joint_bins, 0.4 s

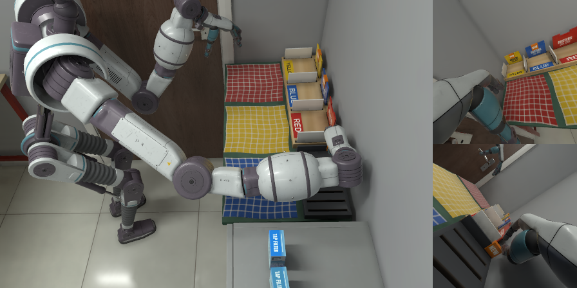R joints 70 50 -12 51 107 -80 -102, 831 -597 92, 49 25 -83, 24 88 40, 0, tips 25 66 146, 30 104 155, 7 50 80. L joints 55 -23 -16 122 -28 -115 1, 654 -28 202, 0 0 -100, -100 0 0, 119, tips 21 14 152, 30 -130 154, 6 -130 154. Torso joints 424. Base. Camera 192 -1179 1125, 20 59 -78, 91 -41 -8

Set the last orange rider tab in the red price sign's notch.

128 127 128 124 127 128 124 0 128 128 128 128 128 128 128 128 128 128 128 128 128 128 128 128 255 128 128 128 128 128 128 128 128 128 128 128 128 128
